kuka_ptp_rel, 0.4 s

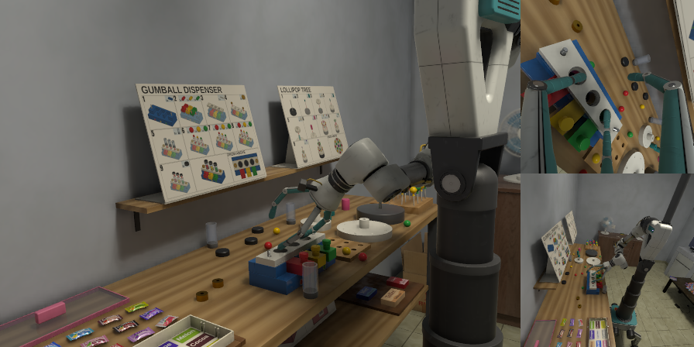R joints 30 28 -95 122 -20 -88 145, 431 34 908, 73 12 -68, 49 -78 39, 96, tips 0 -53 199, 45 26 199, -50 28 199. Torso joints 496. Base. Camera -308 808 1235, 72 -68 -16, -69 -72 -4

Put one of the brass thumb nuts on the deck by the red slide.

PTP_REL {A1 6.71, A2 -5.67, A3 5.62, A4 -2.64, A5 23.31, A6 -1.78, A7 -11.85}
GRIP(57.8)
SET_thumb({thumb_x 0.0, thumb_y 15.0, thumb_z 0.0})
SET_index({index_x -12.1, index_y -7.1, index_z 0.0})
SET_middle({middle_x 11.5, middle_y -6.4, middle_z 0.0})
SET_torso({t1 0.8})
